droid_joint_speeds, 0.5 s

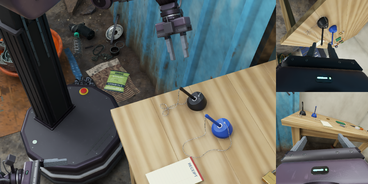R joints -10 61 -38 67 27 59 -139, 444 -396 38, 74 67 -7, 65 -68 34, 110. L joints 9 -1 16 108 -84 -54 -2, 536 126 161, 57 -49 -66, 82 34 46, 40. Torso joints 775. Camera 1032 -713 1223, -39 47 -79, 81 58 -5

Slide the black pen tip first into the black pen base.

done
